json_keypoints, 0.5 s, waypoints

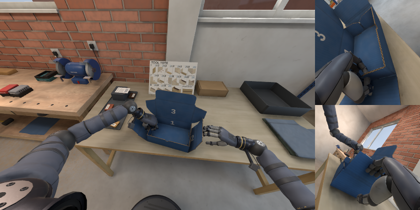R 467 -181 94, 14 78 -61, 11 60 79, 62, tips 15 9 125, 21 85 125, 4 85 125, -12 86 122, -28 88 109. L 503 131 31, 2 0 -100, -19 98 -1, 0, tips 16 -36 105, 19 -51 108, 6 -45 63, -11 -43 55, -22 -42 51. Base. Head 11 43. Camera 129 16 616, 72 15 -68, 20 -98 0
{"right": {"points": [450.2, -274.4, 167.3, 462.8, -205.2, 61.9, 471.5, -156.3, 126.6], "thumb": [15.0, 8.6, 124.6], "index": [20.7, 85.2, 125.4], "middle": [4.2, 85.1, 125.3], "ring": [-12.5, 86.3, 121.6], "little": [-27.8, 87.8, 109.0]}, "left": {"points": [500.8, 131.5, 151.0, 501.1, 140.8, 30.9, 504.9, 121.2, 31.1], "thumb": [15.8, -36.2, 105.4], "index": [19.2, -51.1, 107.8], "middle": [6.4, -44.8, 63.1], "ring": [-10.6, -43.5, 54.7], "little": [-22.0, -41.6, 51.0]}, "base": [0.0, 0.0, 0.000], "head": [0.200, 0.751]}

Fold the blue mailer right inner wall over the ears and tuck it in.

{"right": {"points": [458.6, -217.2, 171.4, 471.6, -147.0, 66.7, 480.2, -98.7, 131.8], "thumb": [14.5, 7.4, 124.2], "index": [20.9, 85.4, 125.6], "middle": [4.2, 86.1, 125.5], "ring": [-12.6, 85.8, 121.5], "little": [-28.0, 87.8, 108.9]}, "left": {"points": [502.0, 134.5, 144.0, 500.4, 143.9, 23.9, 504.3, 124.3, 24.0], "thumb": [19.8, -42.1, 103.4], "index": [20.2, -45.1, 103.8], "middle": [6.4, -44.3, 63.4], "ring": [-10.8, -43.7, 55.2], "little": [-21.4, -41.5, 51.3]}, "base": [0.0, 0.0, -0.001]}
